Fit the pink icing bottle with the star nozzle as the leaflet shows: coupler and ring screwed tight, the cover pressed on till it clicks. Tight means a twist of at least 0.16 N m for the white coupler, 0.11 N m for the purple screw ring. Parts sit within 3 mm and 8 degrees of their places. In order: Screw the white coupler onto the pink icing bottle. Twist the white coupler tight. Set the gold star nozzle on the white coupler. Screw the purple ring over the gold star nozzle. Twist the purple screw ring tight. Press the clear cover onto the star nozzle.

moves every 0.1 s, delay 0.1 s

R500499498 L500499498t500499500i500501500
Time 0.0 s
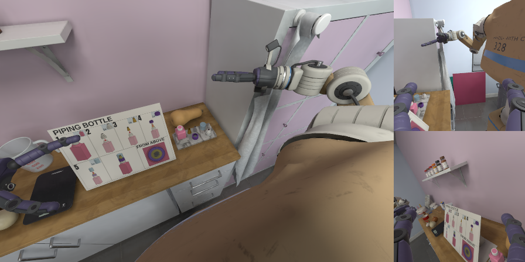C551 R516552345403507522523540589126t500426646i500574647e613576290 L433565279596507527528498404126t500575646i500426647e376562203 E462551

L496502495500499503500t500488500i500512500
L490507490501497509500t500488500i500512500
L482513484501495516500t500490500i500511500
R500498498 L474519478501493523500t500493500i500511500
L468524473501492529500t500494500i500511500
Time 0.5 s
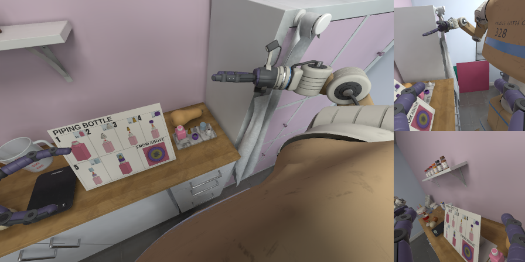C551 R516552345403507522523540589126t500426646i500574647e613576290 L427570275592523533533504406105t500561646i500440647e374559197 E462551

L463528469500492534500t500495500i500511500
L460529468499493537500t500494500i500511500e496469463
L459530468499493538500t500493500i500511500e498472465
L459529468498494538500t500492500i500511500e501478470
L459529468496495538500t500492500i500512500e503482476
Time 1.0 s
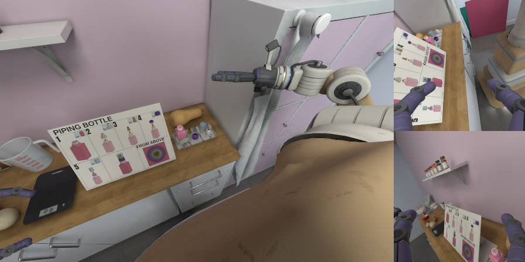C550 R516552345403507522523540589126t500426646i500574647e613576291 L405587260555571544536528411077t500551647i500457647e371545177 E462551

L460528470494496537500t500492500i500505500e503484484
L460527473494496535500t500492500i500505500e501488491
L465524478494497531500t500493500e500491498
L471523482494497528500t500500499i500503499e498494505
L481522489495498520500t500493498i500513497e497498511
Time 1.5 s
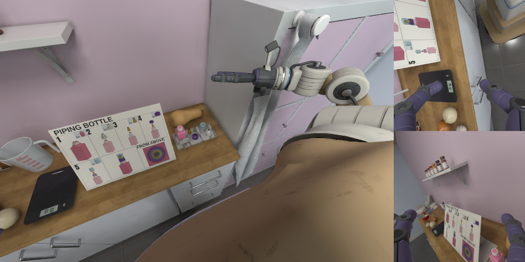C550 R516553346403507522523540589126t500426646i500574647e613576291 L383603246499593538520537409056t500539646i500466647e373539168 E462551

L490521495497499512500t500495500i500501500e497502509
R501498499 L497515498498499505500
L500506498499499502500t500498501
Lt500499500
L501499499
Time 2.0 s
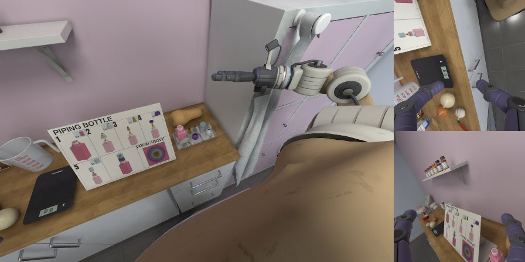C551 R516552345403507522523540589126t500426646i500574647e613576291 L378610243484593534516536408048t500533646i500468647e372538171 E462551

hold
hold
hold
L501498499
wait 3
B495501496
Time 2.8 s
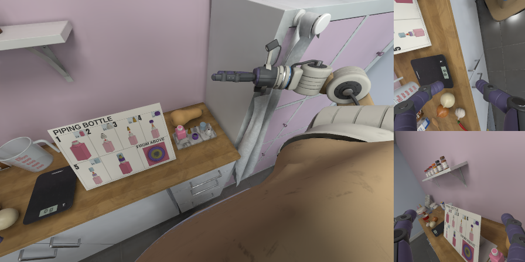C550 R516552345403507522523540589126t500426646i500574647e613576291 L378610243484593534516536408048t500533646i500468647e372538171 E462551

B483503485
B468507471
B456510461
B449511454
B448511453
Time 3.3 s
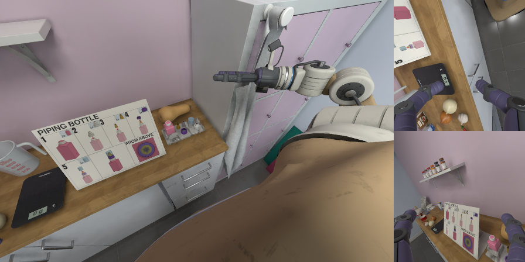C551 R517552344403507522523540589126t500426646i500574647e611576293 L379610242484593534516536408048t500533646i500468647e372538170 E462551

B451511456
B462509466
B477505479
B492500490
B503494490
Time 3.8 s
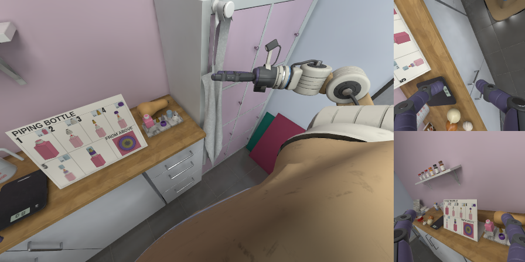C550 R516552346403507522523540589126t500426646i500574647e611576294 L378610244484593534516537408048t500533646i500468647e371538173 E462551

B510487480
B515478467
B519471456
B523464446
B526459438
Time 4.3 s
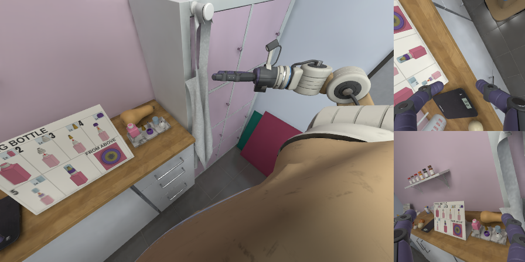C550 R517552346403507522523540589126t500426646i500574647e612576292 L379610244484593534516536408048t500533646i500468647e373538168 E462551

B529453430
B531450425
B532449423
B533447419
B531448421
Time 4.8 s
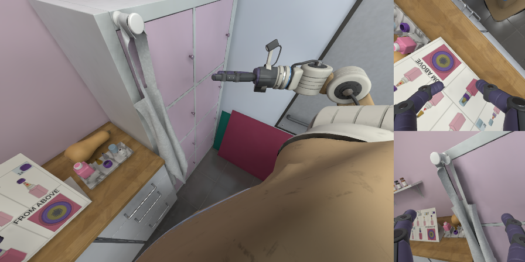C550 R517552345403507522523540589126t500426646i500574647e611576291 L378610243484593534516536408048t500533646i500468647e373538164 E462551

B530449424
B529452429
B527458436
B523464444
B519470453
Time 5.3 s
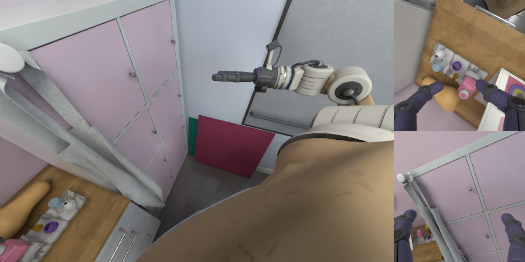C551 R517552345403507522523541588126t500426646i500574647e611576290 L378610243484593533516536408048t500533646i500468647e372538165 E462551

B515477464
B511484476
B506492488
hold
hold
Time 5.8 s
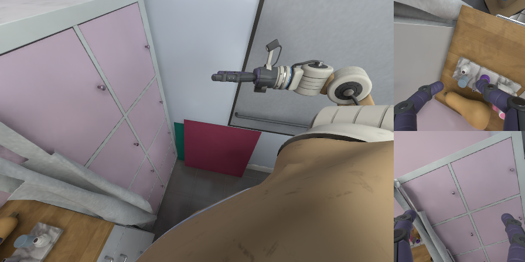C551 R516552345403507522523541588126t500426646i500574647e612576289 L378610243484593533516536408048t500533646i500468647e372538169 E462551

hold
hold
hold
hold
hold
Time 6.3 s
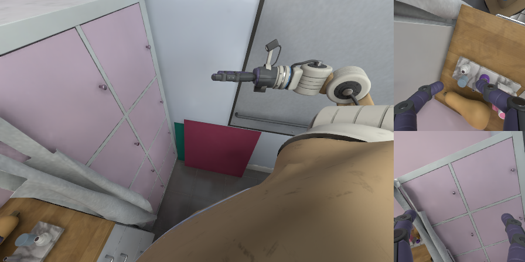C551 R516552346403507522523540589126t500426646i500574647e613576291 L378610243484593534516536408048t500533646i500468647e372538171 E462551

hold
E503500
E518499
E543498
E575497
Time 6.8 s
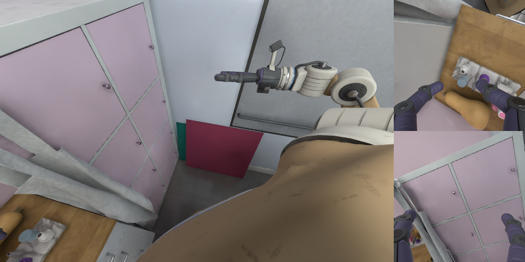C550 R521552345404507526526540588126t500426646i500574647e615576287 L379610248485593534513536408048t500533646i500468647e370538176 E464551

E605495
E632494
E652493
E661493
E662492
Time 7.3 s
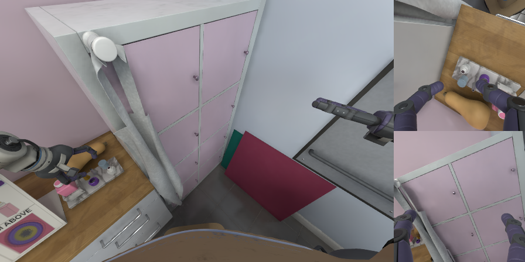C549 R583552311437507577572540556126t500426646i500574647e626576208 L412610314508593536457536417048t500533646i500468647e363539261 E499549

E652493
E636494
E610495
E580496
E547498
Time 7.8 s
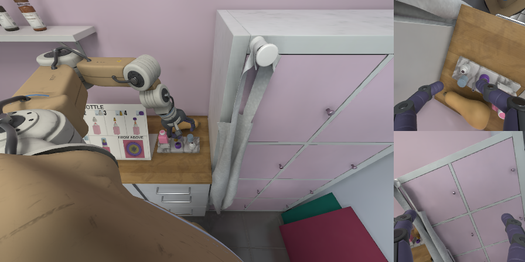C547 R616553232506507600591540492126t500426646i500574647e578577127 L492611351531593521412536469048t500533646i500468647e420540345 E542547

hold
hold
hold
hold
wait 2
L503500506498501502500
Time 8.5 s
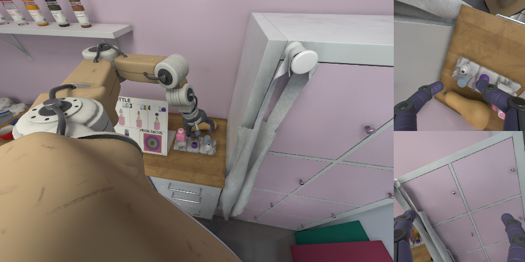C547 R616553218517507598590540481126t500426646i500574647e566577119 L507611351533593518409536479048t500533646i500468647e434540353 E549547

L508503515495502504500
L513509522493503506500
L514517526491505508500
L514528527489506509500
L514537525487506510500e548509504
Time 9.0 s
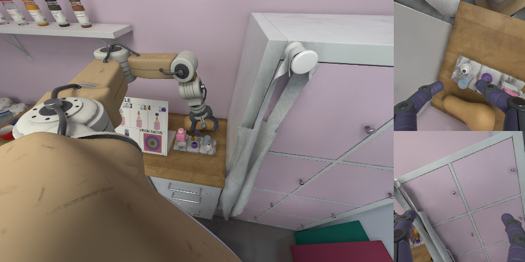C547 R616553218517507598590540481126t500426646i500574647e566577119 L511616359525597507405526480048t500533646i500468647e442541355 E549547

L510541519488506510500e553508501
L506539513490505509500e554511497
L503536507491505508500
L501532503493504507500
L500524501496502504500
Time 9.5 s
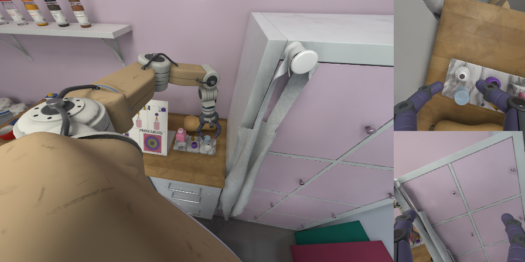C547 R615553218517507598590540481126t500426646i500574647e565577119 L516637367507598482401505487048t500533646i500468647e469547354 E549547

L499516501498501502500
L499508500
L499502500
hold
hold
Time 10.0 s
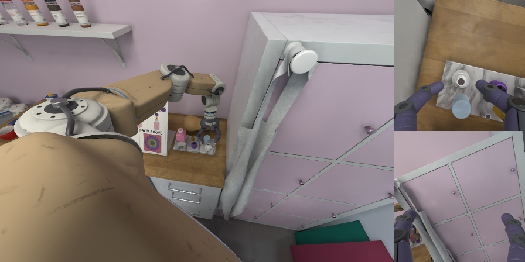C547 R615553218517507598590540481126t500426646i500574647e565577119 L516645368502597477401500490048t500533646i500468647e480552350 E549547

L498506499
L498514498
L498519498
L499520499
L499519500
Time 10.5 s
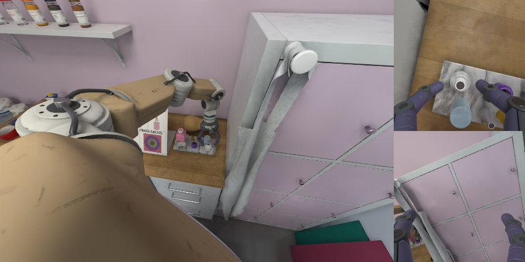C547 R615553218517507598590540481126t500426646i500574647e565577119 L516651368502597478401500490048t500533646i500468647e482555349 E549547

L499514499t500494500i500506500
L499508499t500488500i500512500
L499503500t500488500i500512500
Lt500494499i500509498
Lt500487495i500521492
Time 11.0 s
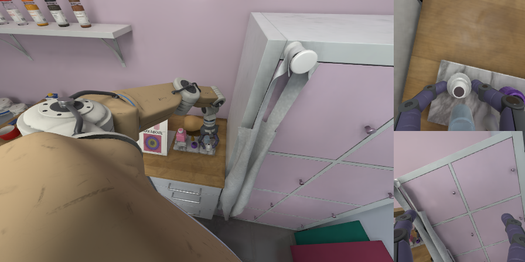C547 R615553218517507598590540481126t500426646i500574647e565577119 L516657368502597478401500490033t500525647i500475647e487561345 E549547

Lt500479491i500532485
L498499499t500479491
Lt500476490i500534484
L498497499
L498490498
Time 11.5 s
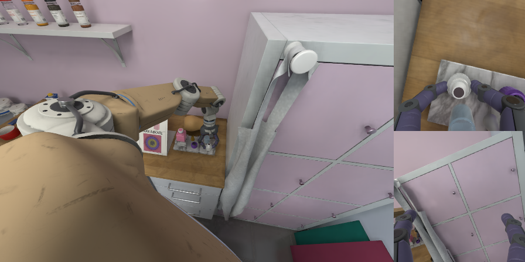C547 R615553218517507598590540481126t500426646i500574647e565577119 L516657368502597478401500490029t500523645i500477646e487561344 E549547

L498480498500501500500
L496469500500507500500
L491461501501514500500
L481457504501520500500e480465515
L471456507501523500500e475459513
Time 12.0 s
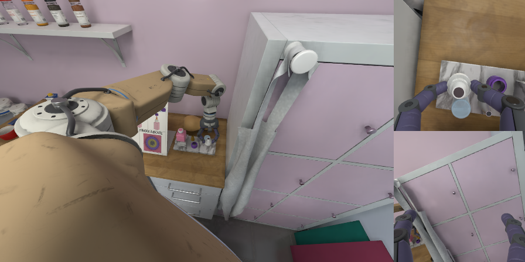C547 R615553218517507598590540481126t500426646i500574647e565577119 L514643369500598479400500504029t500523645i500477646e480552350 E549547

L461464510500523500500e475465510
L455470512499524501500
L453478513499523501500
L456486513499521501500
L461490511499518501500
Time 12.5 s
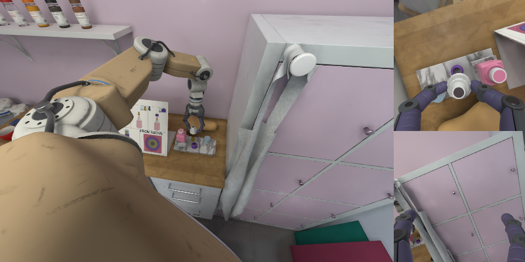C547 R615554218517507598590540481126t500426646i500574647e565578119 L493629375491598482411500545029t500523645i500477646e465537355 E549547

L467493509499515501500
L474496507499512501500
L481497505500509501500
L489498502
hold
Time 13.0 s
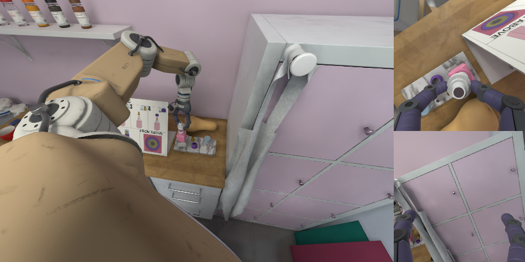C547 R615554218517507598590540481126t500426646i500574647e565578119 L479626380486598483423500564029t500523645i500477646e457534356 E549547

hold
hold
hold
L498505500500493500500
L497512500500486500500
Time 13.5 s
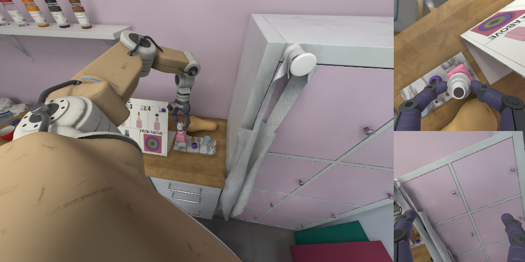C547 R615554218517507598590540481126t500426646i500574647e565578119 L478627380486598483423500563029t500523645i500477646e456534356 E549547

L498514500500484500500
L498512500500485500500
L499509499500491500500
L499505499
L499503499
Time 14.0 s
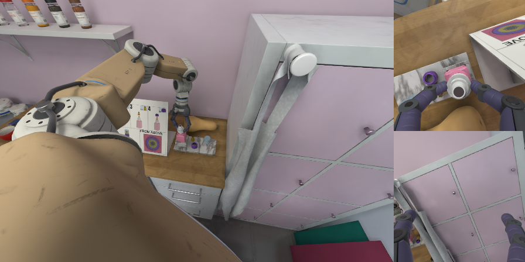C547 R615554218517507598590540481126t500426646i500574647e565578119 L478633380490597480410500544029t500523645i500477646e457539356 E549547

L499502499500500499500
hold
hold
hold
L500501499500510500500
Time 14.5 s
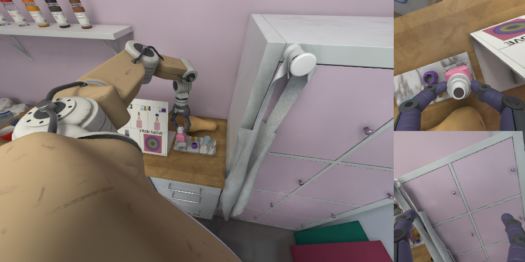C547 R615554218517507598590540481126t500426646i500574647e565578119 L478634380490597480410500544029t500523645i500477646e457540356 E549547

L500501499500521500500
L500500498501536500500
L501500498501548500500
L501501498500554500500
L500500498500557500500
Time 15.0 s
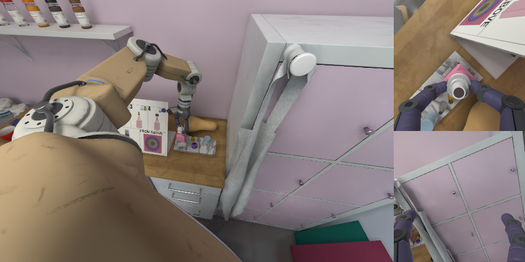C547 R615554218517507598590540481126t500426646i500574647e565578119 L478634380481598489450500586029t500523645i500477646e459538356 E549547

L500500498500555500500
L500501497500555500500e489499500
L500500497500556500500
L499500497500556500500e475505500
L499500498500555500500
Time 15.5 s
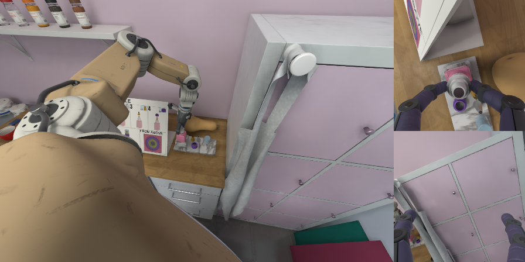C547 R615554218517507598590540481126t500426646i500574647e565578119 L478634380480597510546500589029t500523645i500477646e454534356 E549547

L498500498500555499500e468506497
L498500498500556499500
L498500498500553500500t500482494i500527490e465508494
L499500499500534500500t500494498i500510497
Lt500501500i500499500
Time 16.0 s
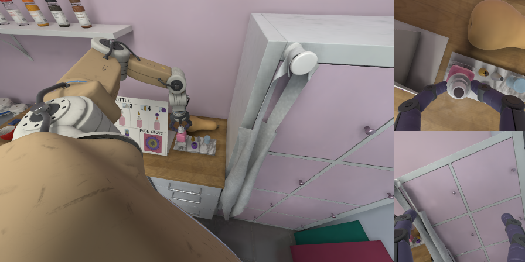C547 R616554218517507598590540482126t500426646i500574647e566577119 L478634380496597522599501514030t500523645i500477646e438537354 E549547

Lt500503500i500497500
Lt500505500i500496500
Lt500506500i500496500
Lt500504500i500496500
Li500498500
